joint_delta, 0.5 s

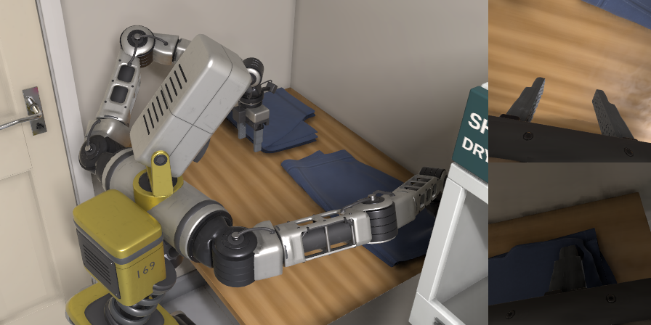R joints 93 28 -118 40 -83 43 26, 719 -344 846, 56 -10 -82, -17 -98 0, 0. L joints 130 29 -125 96 -56 76 41, 450 143 972, 0 0 -100, -19 -98 0, 65. Torso joints 321. Base. Camera -517 -805 1900, 57 57 -60, 71 -70 1

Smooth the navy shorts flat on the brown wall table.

R497533511494511502461500 B500500500
